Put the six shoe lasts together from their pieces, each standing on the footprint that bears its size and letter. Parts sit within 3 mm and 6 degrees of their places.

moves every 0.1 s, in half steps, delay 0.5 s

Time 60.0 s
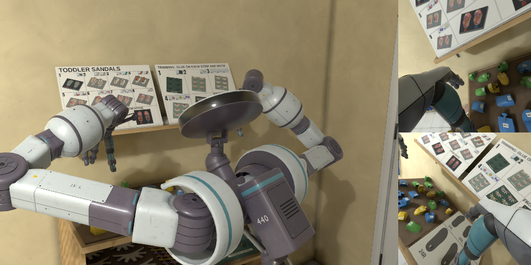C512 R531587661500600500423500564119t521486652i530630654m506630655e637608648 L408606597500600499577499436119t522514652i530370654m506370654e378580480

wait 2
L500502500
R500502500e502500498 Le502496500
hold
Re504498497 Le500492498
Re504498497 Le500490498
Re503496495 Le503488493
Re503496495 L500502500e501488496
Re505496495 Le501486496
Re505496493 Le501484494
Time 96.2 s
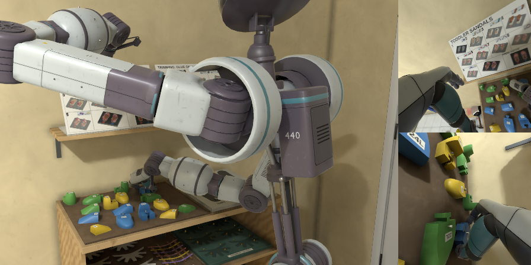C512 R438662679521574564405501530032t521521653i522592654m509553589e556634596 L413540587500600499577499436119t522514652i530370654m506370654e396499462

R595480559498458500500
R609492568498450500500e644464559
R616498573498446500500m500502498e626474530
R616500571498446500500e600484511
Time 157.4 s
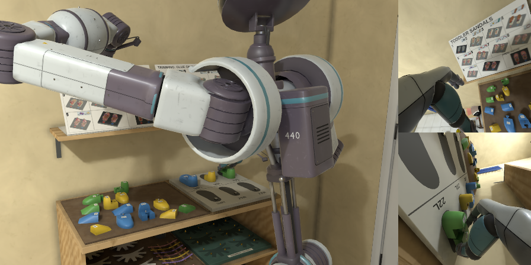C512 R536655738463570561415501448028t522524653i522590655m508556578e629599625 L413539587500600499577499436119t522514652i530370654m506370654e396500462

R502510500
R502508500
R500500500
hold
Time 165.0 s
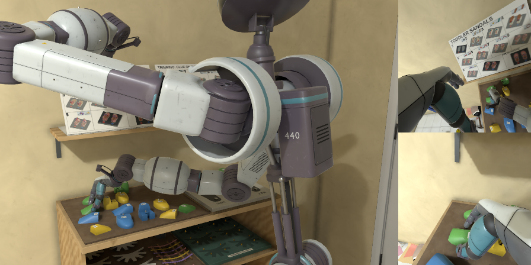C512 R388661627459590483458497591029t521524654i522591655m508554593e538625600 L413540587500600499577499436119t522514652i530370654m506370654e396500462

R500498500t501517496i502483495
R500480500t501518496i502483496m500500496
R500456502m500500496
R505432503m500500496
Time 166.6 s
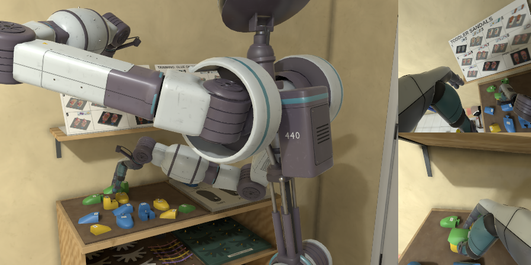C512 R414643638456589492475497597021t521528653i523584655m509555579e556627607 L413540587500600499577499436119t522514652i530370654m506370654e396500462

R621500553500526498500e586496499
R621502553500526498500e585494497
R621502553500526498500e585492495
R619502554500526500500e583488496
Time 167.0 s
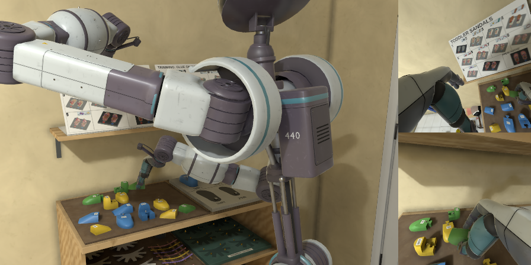C512 R438643649455589500493497600021t521528653i523584655m509555579e575629608 L413539587500600499577499436119t522514652i530370654m506370654e396500462

R619500554500526500500e580484494
R620502551500526498500e578482493
R620500551502526498500e576482491
R621502553502528498500e573480488
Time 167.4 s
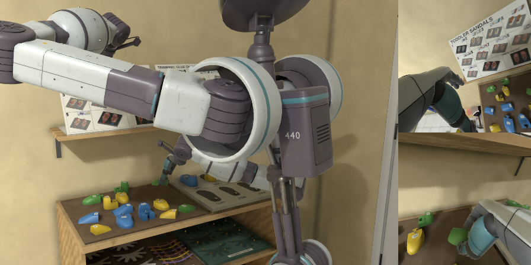C512 R463643660455589507511498599021t521528653i523584655m509555579e593629608 L413540587500600499577499436119t522514652i530370654m506370654e396500462

R619502554500528498500e569480486
R617498554500526500500e565478487
R620504551500526498500t503518497m500501499e564480483
R618502552500526498500e560482482
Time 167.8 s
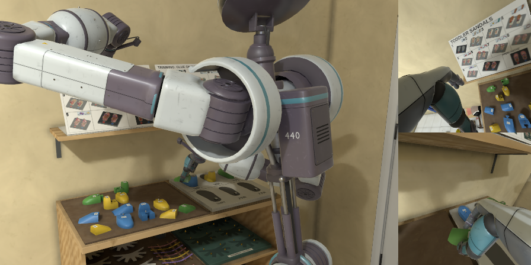C512 R484643670456589514527498596021t521528653i523584655m509555579e610626606 L413540587500600499577499436119t522514652i530370654m506370654e396500462

R617496554502526500500e554478483
R618502552502526498500e549480482
R614500553500526498500e542484484
R594498555500526500500e523488493
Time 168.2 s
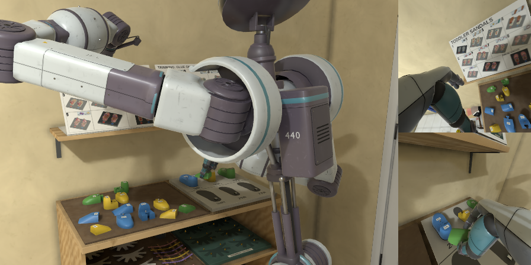C512 R512643683460589523546498589021t521528653i523584655m509555579e625621604 L413539587500600499577499436119t522514652i530370654m506370654e396499461

R571500559502524500500e503496505
R531502575502524498500e463504530
R494504591500526498500e430504559
R461502602500526500500e408496580
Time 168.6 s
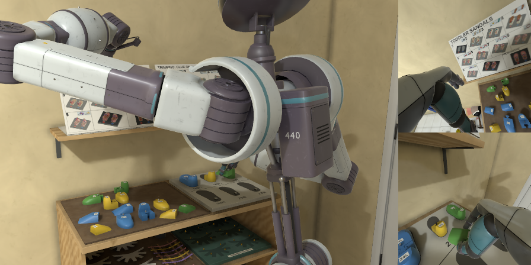C512 R537643694465589529561498579021t522528653i523584655m509556578e637617599 L413540587500600499577499436119t522514652i530370654m506370654e396500462

R447508602502526498500e391498579
R441508595502522500500e385500566
R445506582502518500500e390500552
R462510556502514500500e421500532
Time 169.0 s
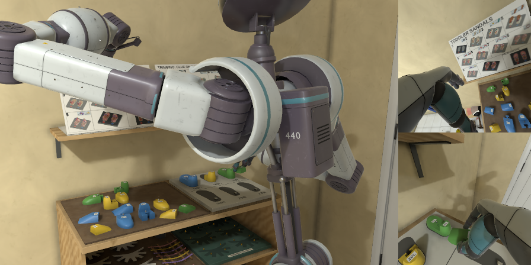C512 R552644706471589535574498567021t522528653i523584655m509556578e638616600 L414540587500600499577499436119t522514652i530370654m506370654e396500462

R480518531
R490516512
R495510503
R498508498
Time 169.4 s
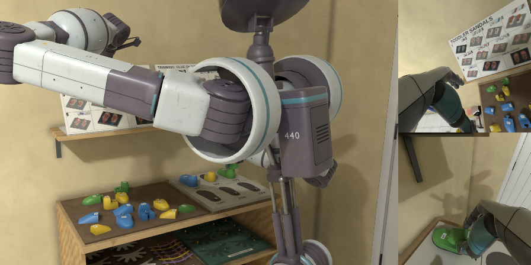C512 R543645727477589539585498553021t522528653i523584655m509556578e618616615 L413540588500600499577499436119t522514652i530370654m506370654e396500462

hold
R500502500
hold
hold
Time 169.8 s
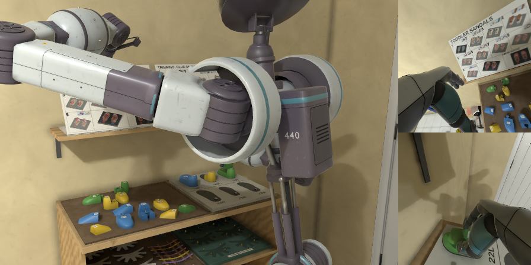C512 R538648735480589541588498548021t522528653i523584655m509556578e606616619 L413540587500600499577499436119t522514652i530370654m506370654e396500462

hold
hold
hold
R498500498
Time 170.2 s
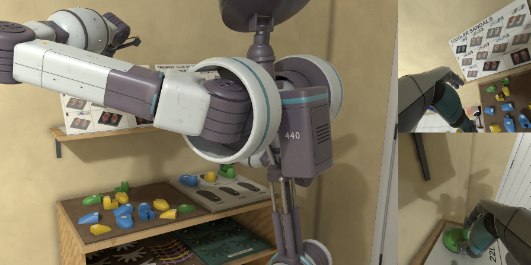C512 R538649735480589541588498548021t522528653i523584655m509556578e606617619 L413540587500600499577499436119t522514652i530370654m506370654e396500462

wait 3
R502500498500502500500
R503502495498502498500
R504502491
R506502491498502498500
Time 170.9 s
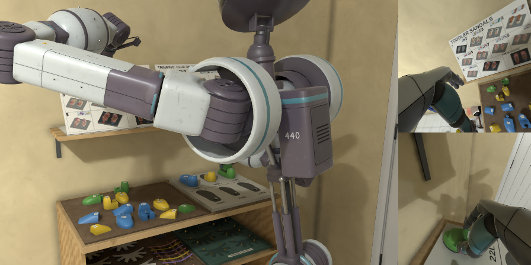C512 R538649735480589541588498548021t522528653i523584655m509556578e606617619 L413540587500600499577499436119t522514652i530370654m506370654e396500462

R505502493
R502504498500500498500
R500506498
R500508500
R500506500
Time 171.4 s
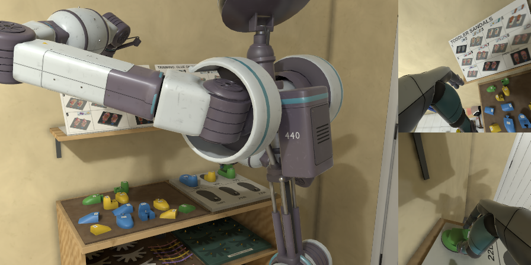C512 R538649734481590540588498547021t522528653i523584655m509556578e606617619 L413540587500600499577499436119t522514652i530370654m506370654e396500462

R500506500
R500506500
R500508500
R500506500
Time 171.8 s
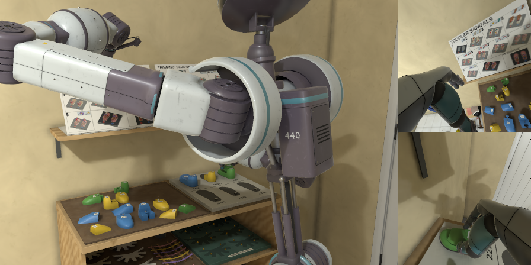C512 R539650733482590540588497547021t522528653i523584655m509556578e606617618 L413539587500600499577499436119t522514652i530370654m506370654e396500462

R500506498
R500504498
hold
R500502500t501517496i503482495
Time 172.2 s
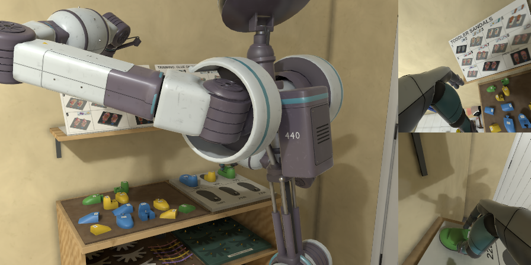C512 R539652733482590540588497547021t522528653i523584655m509556578e606618618 L413539587500600499577499436119t522514652i530370654m506370654e396500462

hold
Rt500515496i502485496
Rt500506499i501494499
R500504500t500500501i500501500
Rt500499500
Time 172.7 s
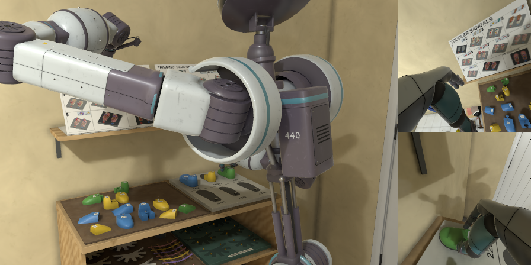C512 R539653733482590540588497547021t522528653i523584655m509556578e606618618 L413539587500600499577499436119t522514652i530370654m506370654e396500462

hold
R500502502t500499500i500501500
R500498500t500498500i499502500
R501486496500498500500t500495500i499507500m500499503
R506470489500496500500t499492500i498510500m500498508e523490502
R515460471500490500500t499491500i499510500m500498509e548488495
R519460451500484500500t500491500i500510500m500499509e568490482
R499472433500476500500t500490500i500510500m500500506e566496475
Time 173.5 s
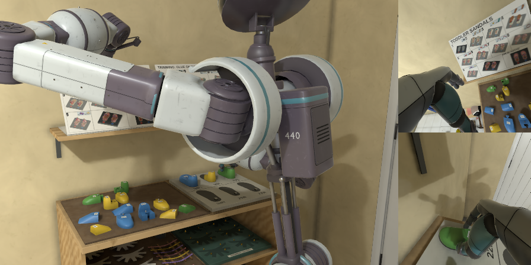C512 R539653733482590540588497547025t522526653i523587655m509556578e606618617 L413540587500600499577499436119t522514652i530370654m506370654e396500462

R465478425500470502500t500490500i500511500m500501504e550498476
R431490420498466500500m500501502e527504480
R411496420498464500500e507508486
R398500418498462500500m500500501e496510491
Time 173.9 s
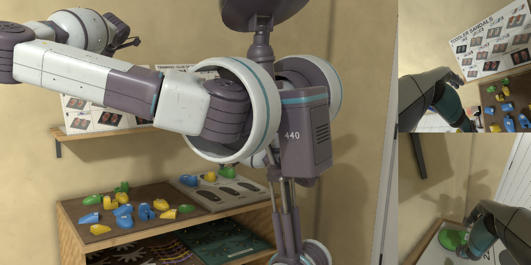C512 R540648730481590540587497550036t522518654i521596655m509554586e611617617 L413539587500600499577499436119t522514652i530370654m506370654e396499462

R396500419500462502500e491510494
R396500419500462502500e487510496
R398500418498462502500e481510498
R397498421498462502500e476510501
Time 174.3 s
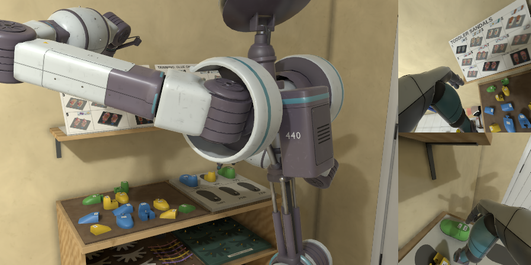C512 R534643715473590535575497566054t522507654i521609655m509554592e621616613 L414539587500600499577499436119t522514652i530370654m506370654e396499462

R397500421498462502500e472510502
R396502419498462502500e470512502
R397498421500462502500e464510503
R396500419500462502500e460510504
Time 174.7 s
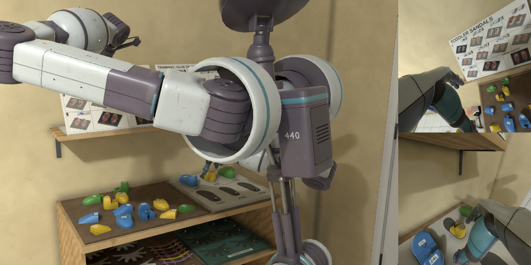C512 R513643698465590527556496583056t521506654i521610655m509554593e620618611 L413540587500600499577499436119t522514652i530370654m506370654e396500462

R397500421498462502500e454510505
R397500421498462502500e450512504
R395500421498462502500e446510505
R395500421498462502500e442508505
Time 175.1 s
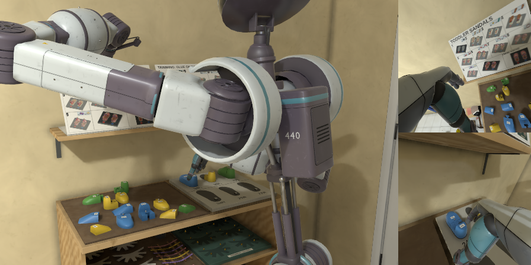C512 R492643681459590517532497595056t521506654i521610655m509554593e614621611 L413540587500600499577499436119t522514652i530370654m506370654e396500462

R395500421498462502500e438508504
R395500421498462502500e434506505
R394498419498462502500e429504504
R395498423498464502500e427502504
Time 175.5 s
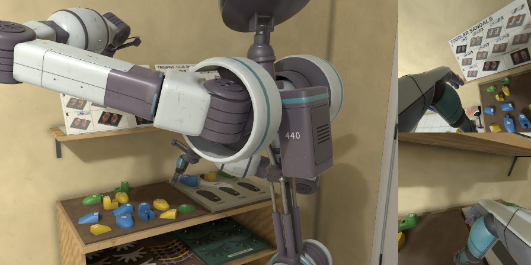C512 R471643664456590506506497600056t521506654i521610655m509554593e604623612 L413539587500600499577499436119t522514652i530370654m506370654e396500462

R399500424498464502500e427500502
R413506434500470502500e437500500
R431508449500476502500
R455518468498484502500
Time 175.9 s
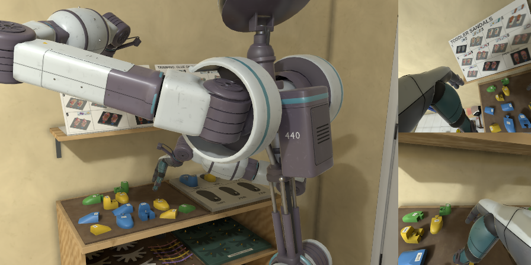C512 R450643647456590493480497598056t521506654i521610655m509554593e592625613 L413540587500600499577499436119t522514652i530370654m506370654e396500462

R479526486
R493522495
hold
hold
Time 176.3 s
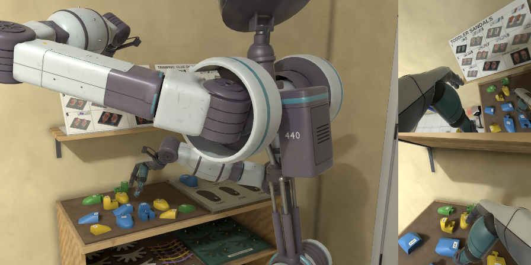C512 R430643631459589483457497590056t521506654i521610655m509554593e577625614 L413540587500600499577499436119t522514652i530370654m506370654e396499462

hold
R500518502i500501500
R500536502502500500500t500503500i500497500
R502554500t500507500i500494500
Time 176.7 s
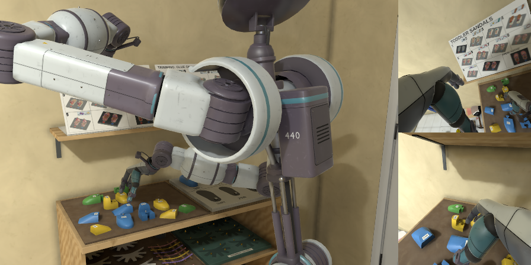C512 R424648626460589479451498587056t521506654i521610655m509554593e573626612 L413540587500600499577499436119t522514652i530370654m506370654e396500462

R500558500t500510500i500490500
R500552502t500510500i500490500e506508491
R500538500t500509500i500490500
R500518500t500509500i501490500
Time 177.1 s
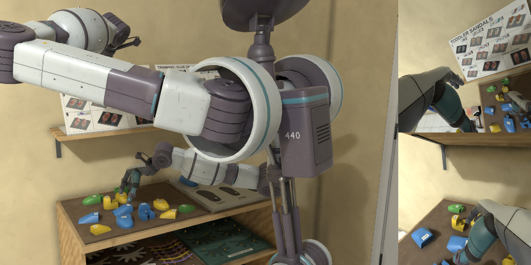C512 R424649627459589480451497587056t521506654i521610655m509554593e573626612 L413539587500600499577499436119t522514652i530370654m506370654e396499462

Rt500509500i501489500
Rt499509500i501489500
Rt499510500i501494500
Rt499500499i500498499
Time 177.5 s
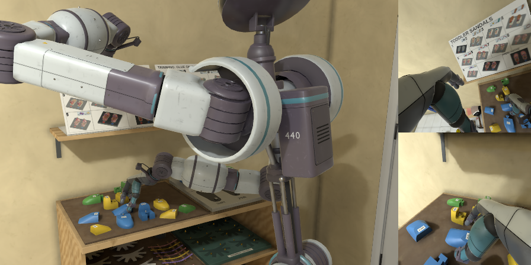C512 R424659627460589480451497587044t521514654i521602655m509554593e575628609 L413540587500600499577499436119t522514652i530370654m506370654e396500462

Rt499506498i501492498m500500498
R500502502t500513497i502485497m500499496
R500482502t500518496i503482496
R500460502i502484496m500500496
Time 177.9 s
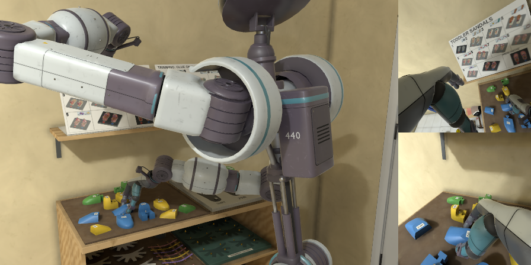C512 R424662627459589480451497587027t523524654i522588655m509554593e575629609 L414539587500600499577499436119t522514652i530370654m506370654e396500462

R503432504502502500500t501519497i502483496m500500496
R511422506500504498500t501513498i501488497m500500496
R531430520500514500500t502515498i502486497m500500496e512486518
R552448537500524500500t502517497i503484496m500500496
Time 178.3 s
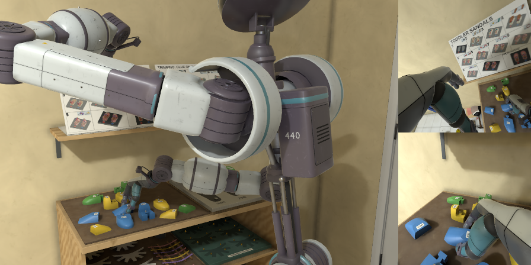C512 R424662627459589480451497587025t523524653i523585655m509554591e575629609 L413540587500600499577499436119t522514652i530370654m506370654e396500462

R576474554500534500500t502519497i503482496m500500496
R593488565500542500500m500500497
R602498571500546498500t502519496m500501497e556508487
R602500573500548498500e553506489
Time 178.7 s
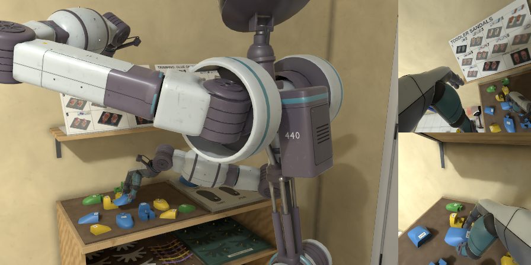C512 R426648628459589481453497588024t522525653i522585655m509554585e574627611 L413539587500600499577499436119t522514652i530370654m506370654e396499462

R601500576500550500500e549504488
R602504573500550500500e544506485
R600500574500550498500e536504485
R602502573502550498500e530504486
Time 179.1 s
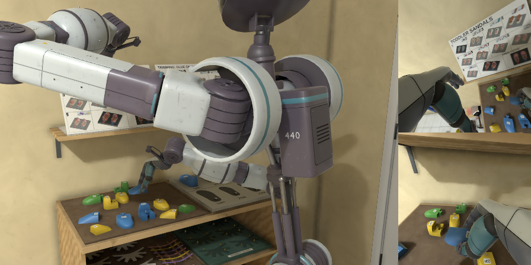C512 R442643640455589492477497597024t522525653i523585655m509554580e583627611 L413540587500600499577499436119t522514652i530370654m506370654e396500462

R600500574502550498500e526504489
R602504573500550498500e523504491
R598502574500548498500e515502493
R592500573502548498500e507500495
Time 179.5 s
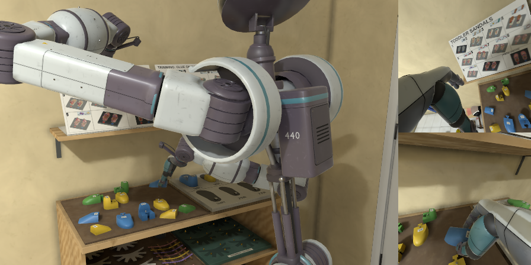C512 R463643656454589507511498599024t522526653i523585655m509555579e594628608 L413539587500600499577499436119t522514652i530370654m506370654e396500462

R569502572502546498500e484502501
R542504575502544498500e455502509
R503508585500544498500e412502520
R469508592500546498500e381494528
